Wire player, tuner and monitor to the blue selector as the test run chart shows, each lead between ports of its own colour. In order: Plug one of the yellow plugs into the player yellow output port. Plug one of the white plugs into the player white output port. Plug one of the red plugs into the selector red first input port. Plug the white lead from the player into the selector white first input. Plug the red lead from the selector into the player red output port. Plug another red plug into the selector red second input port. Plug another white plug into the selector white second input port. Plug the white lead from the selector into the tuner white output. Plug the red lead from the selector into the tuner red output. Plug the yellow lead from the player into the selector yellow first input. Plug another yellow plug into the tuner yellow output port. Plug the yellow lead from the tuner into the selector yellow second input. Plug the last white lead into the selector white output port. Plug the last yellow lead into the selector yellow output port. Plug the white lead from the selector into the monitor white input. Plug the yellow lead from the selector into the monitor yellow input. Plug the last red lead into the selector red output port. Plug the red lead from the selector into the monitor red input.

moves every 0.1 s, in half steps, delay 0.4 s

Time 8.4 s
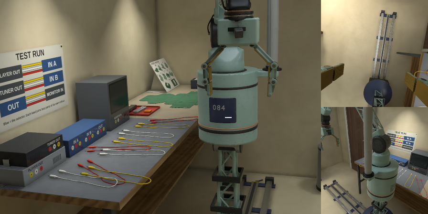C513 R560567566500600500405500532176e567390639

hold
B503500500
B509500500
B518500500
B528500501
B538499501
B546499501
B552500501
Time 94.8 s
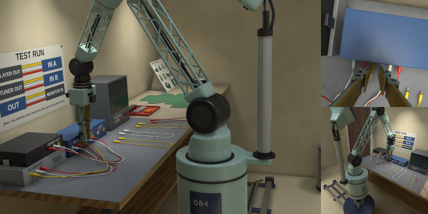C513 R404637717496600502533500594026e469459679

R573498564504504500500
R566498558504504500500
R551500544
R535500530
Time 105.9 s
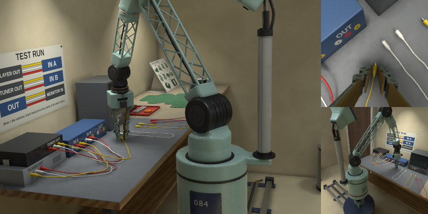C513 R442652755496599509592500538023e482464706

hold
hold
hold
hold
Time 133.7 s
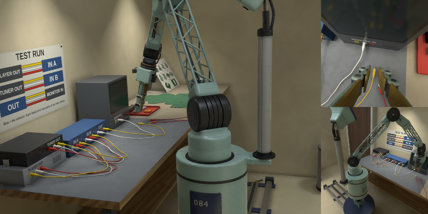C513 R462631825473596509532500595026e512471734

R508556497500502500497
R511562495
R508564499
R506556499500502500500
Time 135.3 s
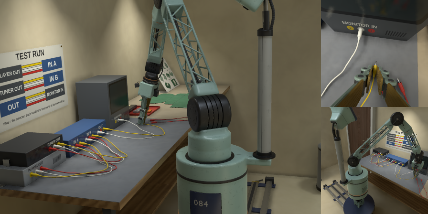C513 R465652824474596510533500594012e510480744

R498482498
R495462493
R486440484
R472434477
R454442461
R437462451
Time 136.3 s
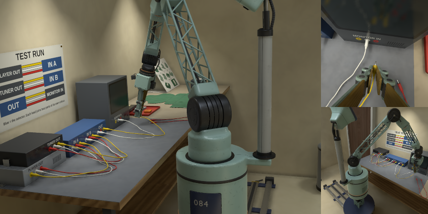C513 R461639820474596510534499594011e509472734

R459526489
R470522495
R486512498
hold
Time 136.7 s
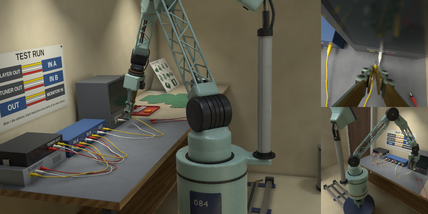C513 R447638811475596510533499594011e500471729

hold
hold
R492500503
R483500506
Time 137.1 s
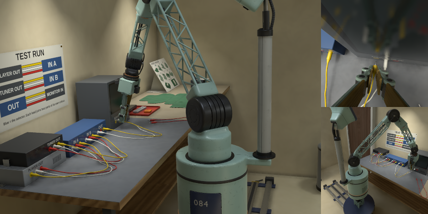C513 R439643809474596509533500594011e496474731

R479500508
R477500508
R477500508
R477500510
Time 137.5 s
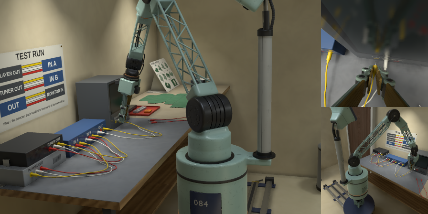C513 R439643809474596509533500594011e496474731

R483500506
hold
R498500500
R504500498
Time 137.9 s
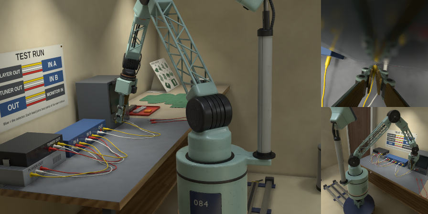C513 R435643810475596508533500594011e493475732

hold
R504498498
hold
hold
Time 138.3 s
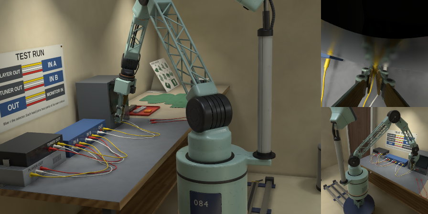C513 R433643811474596509533500594011e493476732

R502500498500500502511
hold
hold
hold
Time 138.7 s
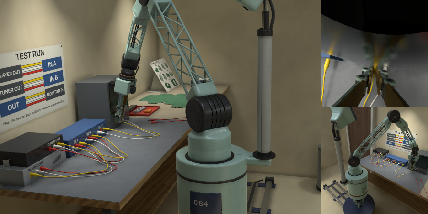C513 R434643810474596509533500594011e493476732

R502496500
R510482501
R522466502500500498504
R539454508500496498500
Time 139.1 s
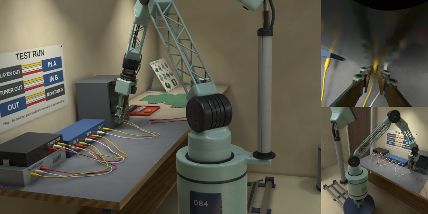C513 R434643810473596509533500594022e494475732

R555452516498490496500
R570462524499480494500
R577480529497472490500
R583494533497468488500
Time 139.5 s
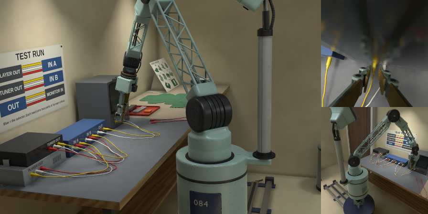C513 R436640811474596509533500594026e495473730

R587498536497468488500
R589500536499468488500
R589500536500468486500
R581500533500470486500
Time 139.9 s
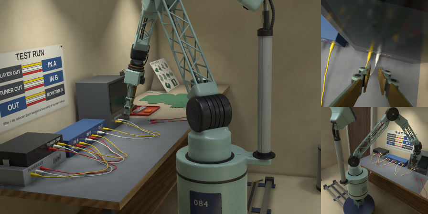C513 R449632815476597506520499598026e503470730

R573500530499474488500
R556500524501480490500
R539500514501486492500
R517502506501492494500
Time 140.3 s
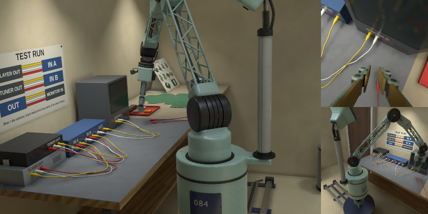C513 R467631822483599500497499600026e510473736

R506502503
hold
hold
R504518500500502500497
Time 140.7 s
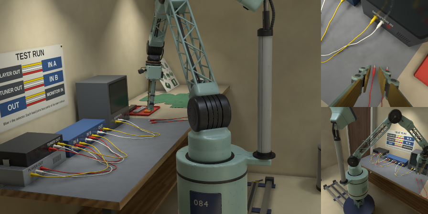C513 R480631828488599498482500598026e515475739

R508536501
R514558504500504500500
R514564504500506500500
R514564504
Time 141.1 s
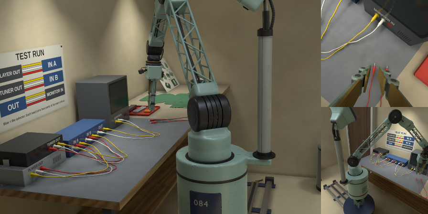C513 R480631828490599498480500598026e514475739

R508556501
R504544500
R502534500
R502518500
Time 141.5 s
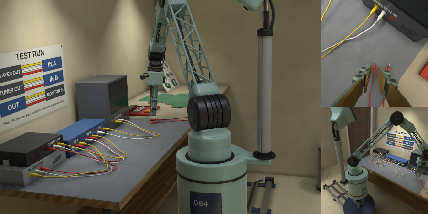C513 R483641828490599498483501599023e514480745

hold
hold
R500500500502502500477
hold
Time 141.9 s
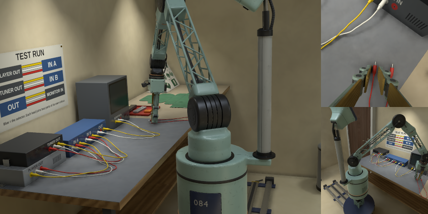C513 R484651829490599497483501599023e514484749

R500500500500500500500
R498500500
hold
hold
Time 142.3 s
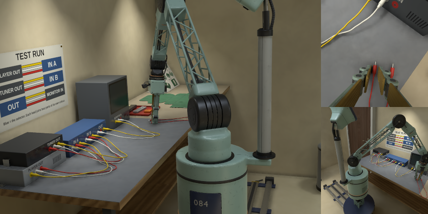C513 R484652829490599498484500599023e514484750

hold
R498478496
R495454491
R492426485
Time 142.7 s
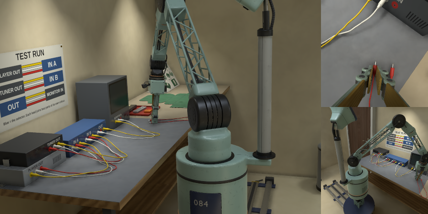C513 R484652829490599498484500599011e514484749

R486414478
R474412465498502500500
R461422449498506500500
R445448436496512500500
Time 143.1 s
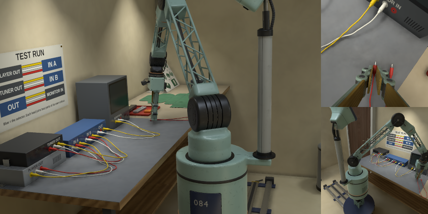C513 R483646827489599499484499599011e514482747

R434470426496518500500
R428492422496520500500
R428498420498520500500
R428500422498520502500
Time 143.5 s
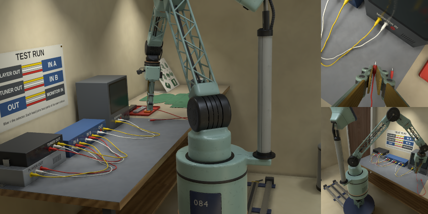C513 R477629819489599500487498599011e514471734

R426502419498520502500
R426502419498520502500
R426502419498520502500
R428502420498520502500
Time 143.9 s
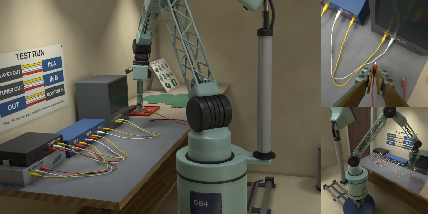C513 R462627803491600501502499600011e507464722

R428502422498518504500
R430508424498518504500
R431518432498518504500
R442532445496514502500
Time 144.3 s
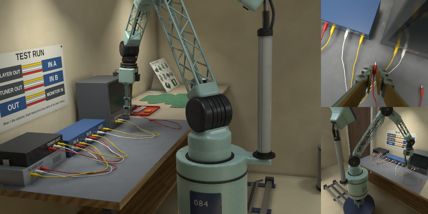C513 R447627786491600503517498598011e499461712

R452540462496508502500
R460550475
R466552484
R475548491
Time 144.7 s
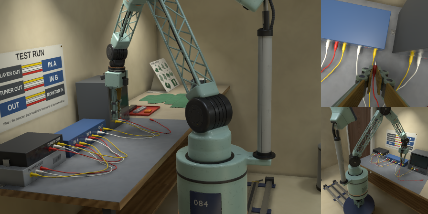C513 R433630770491599505530498595011e491459704

R482538496
R492520499
R498508500
hold
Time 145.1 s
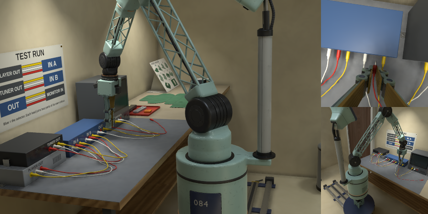C513 R425640765491600503532500595011e483464706

hold
R492500503
R483500506
R477500508
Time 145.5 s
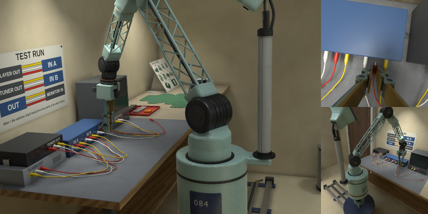C513 R423644765490599503532500595011e479466708

R477500508
R479500508502502502500
R479500508
R481500508
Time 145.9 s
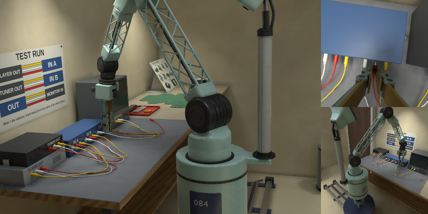C513 R421644766490600503532500595011e479467709

R485500506
R498500502
R504500500
R504500498
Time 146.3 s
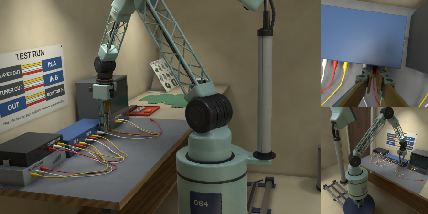C513 R418644767491600503533500594011e476468709

hold
hold
R504500498498498500511
hold
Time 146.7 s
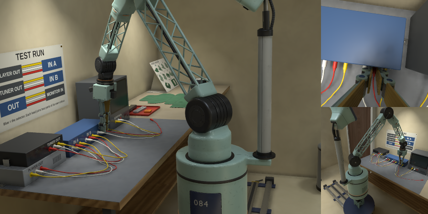C513 R418644767489599504533500594011e477468709

R504500498500500498500
hold
hold
R500500500
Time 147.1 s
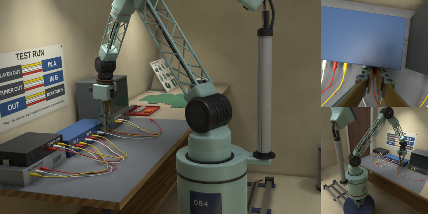C513 R418644767489599504533500594011e477468709

R504488502
R513468508
R528450523500504502504
R545444545502510502500
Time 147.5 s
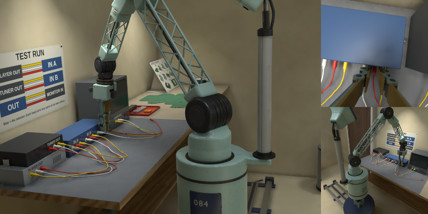C513 R418644767490599504533500594022e477468709

R559456565502516502500
R566478580502522502500
R568494590504526504500
R570500592506528503500
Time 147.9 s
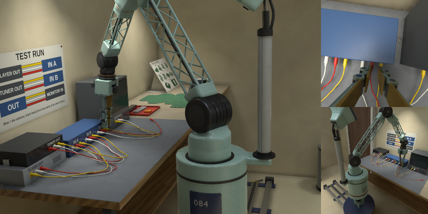C513 R421638769490599504534499594022e481465707

R570498590506528503500
R568500592506528503500
R570500592508528503500
R570500590508528503500
